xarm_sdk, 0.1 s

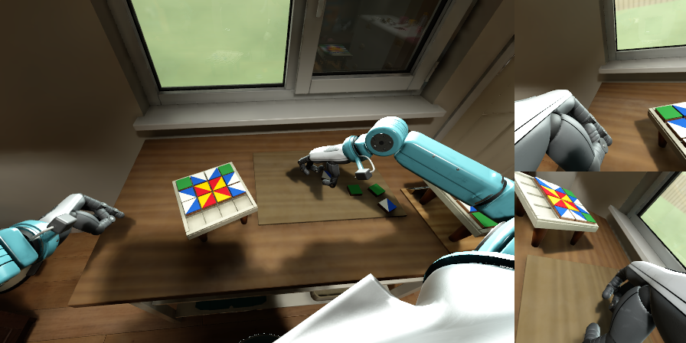R 412 -369 883, -2 7 -100, 92 39 1, 26, tips 16 18 107, 16 75 108, 6 44 74. L 503 127 938, 13 -54 -83, -98 -18 -4, 0, tips 21 -44 80, 18 -47 124, 6 -43 74. Base. Head -28 47. Camera 148 -37 1338, 60 -32 -73, -47 -88 0
right.set_servo_cartesian([412.1, -369.0, 883.4, 179.3, -4.2, 113.1])
right.set_gripper_position(235)
right.move_thumb(16.0, 18.0, 106.8)
right.move_index(16.2, 75.1, 108.1)
right.move_middle(6.5, 43.8, 73.8)
left.set_servo_cartesian([502.8, 127.3, 937.7, -177.1, -33.6, -81.5])
left.set_gripper_position(0)
left.move_thumb(20.9, -44.1, 80.4)
left.move_index(17.8, -47.0, 124.3)
left.move_middle(6.2, -43.3, 74.2)
base.move(0.0, 0.0, 0.0)
head.move(-27.9, 47.1)

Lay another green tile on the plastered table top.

right.set_servo_cartesian([394.8, -424.4, 863.1, 180.2, -2.7, 96.0])
right.set_gripper_position(233)
right.move_thumb(15.9, 17.9, 106.8)
right.move_index(16.3, 74.4, 108.1)
right.move_middle(6.5, 43.7, 73.1)
left.set_servo_cartesian([503.0, 127.4, 937.8, -177.1, -33.6, -81.5])
left.move_thumb(21.5, -44.7, 80.7)
left.move_index(17.6, -47.4, 124.6)
base.move(-0.2, -0.2, 0.0)
head.move(-28.1, 47.1)
